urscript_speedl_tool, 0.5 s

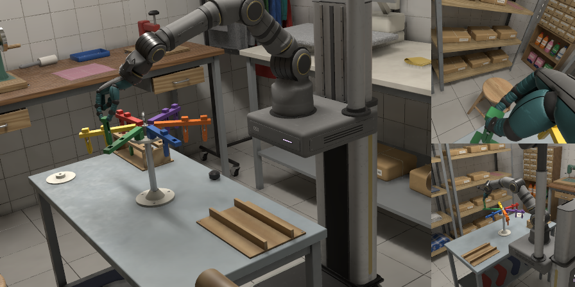R -332 454 1477, -19 89 -41, -90 0 43, 4, tips 14 28 105, 13 51 105, 6 38 52. Base. Camera 775, -3 35 94, 100 9 0

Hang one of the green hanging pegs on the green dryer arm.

speedl(in_tool([-0.007, 0.000, 0.018, 0.00, 0.00, 0.00]), a=5)
rq_move(255)
set_thumb([0.000, 0.000, 0.000])
set_index([0.000, 0.000, 0.000])
set_middle([0.000, 0.000, 0.000])
set_base([0.000, 0.000, 0.000])
